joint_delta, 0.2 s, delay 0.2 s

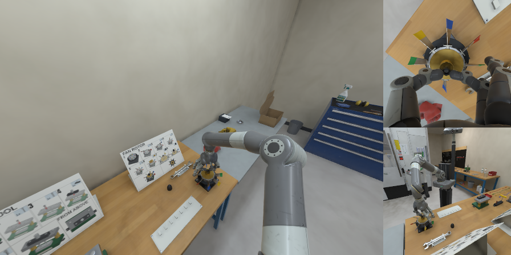R joints 13 54 48 87 155 -69 142, 648 186 118, 0 0 -100, -22 98 0, 13, tips 0 -20 158, 30 94 176, 0 15 160, -30 95 176. Torso joints 839. Base. Camera 28 175 869, 82 17 -54, 20 -98 0

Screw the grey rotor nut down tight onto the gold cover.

R534531564504451462257508t500496500i500518491m500505500r500521488
